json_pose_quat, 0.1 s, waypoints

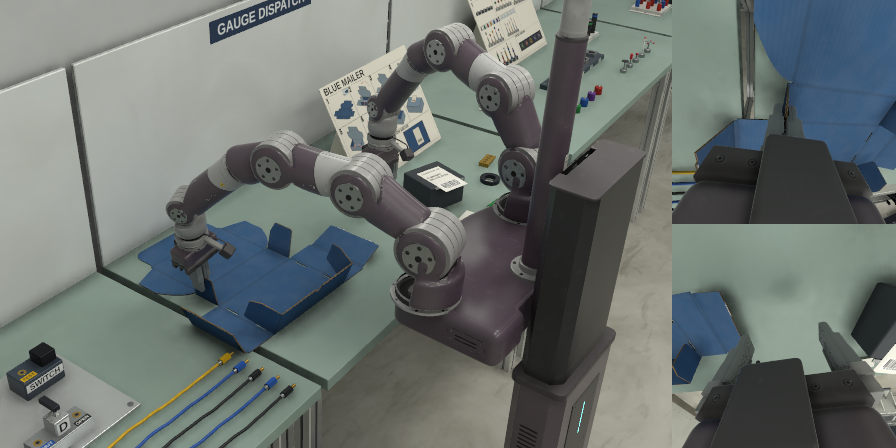R 479 -251 100, -1 6 -100, 1 -100 -6, 94. L 588 253 53, 7 -17 -98, -1 -98 17, 7. Base. Camera -586 1309 1174, 52 -67 -53, -79 -62 2
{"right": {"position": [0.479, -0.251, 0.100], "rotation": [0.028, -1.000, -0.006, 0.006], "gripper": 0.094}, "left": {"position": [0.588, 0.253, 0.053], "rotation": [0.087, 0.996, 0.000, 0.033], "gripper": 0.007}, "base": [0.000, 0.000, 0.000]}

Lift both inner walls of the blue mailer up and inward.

{"right": {"position": [0.480, -0.251, 0.101]}, "left": {"position": [0.587, 0.248, 0.053], "rotation": [0.088, 0.996, 0.001, 0.033], "gripper": 0.000}}
